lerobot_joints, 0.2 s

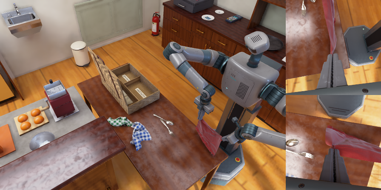R joints 116 17 -111 126 105 -66 100, 427 -25 245, -1 -1 -100, -1 100 -1, 2. L joints 115 59 -117 131 -66 57 -29, 428 187 252, -10 -43 -90, -100 4 9, 2. Torso joints 784. Base. Camera 1258 499 1403, -39 -58 -71, -82 57 -1
{"right_j1.pos": 116.2, "right_j2.pos": 17.0, "right_j3.pos": -110.7, "right_j4.pos": 125.5, "right_j5.pos": 104.7, "right_j6.pos": -66.4, "right_j7.pos": 100.4, "right_grip.pos": 1, "left_j1.pos": 115.4, "left_j2.pos": 59.0, "left_j3.pos": -116.8, "left_j4.pos": 131.3, "left_j5.pos": -66.5, "left_j6.pos": 57.2, "left_j7.pos": -29.1, "left_grip.pos": 1, "t1.pos": 784.3, "forward.pos": 0.0, "left.pos": 0.0, "turn_left.pos": 0.0}

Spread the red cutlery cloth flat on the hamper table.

{"right_j1.pos": 112.9, "right_j2.pos": 16.9, "right_j3.pos": -113.1, "right_j4.pos": 120.9, "right_j5.pos": 101.8, "right_j6.pos": -66.0, "right_j7.pos": 96.7, "right_grip.pos": 0, "left_j1.pos": 111.4, "left_j2.pos": 55.3, "left_j3.pos": -117.5, "left_j4.pos": 124.2, "left_j5.pos": -65.4, "left_j6.pos": 57.3, "left_j7.pos": -34.5, "left_grip.pos": 0, "t1.pos": 783.9, "forward.pos": -0.1, "left.pos": 0.1, "turn_left.pos": 0.0}
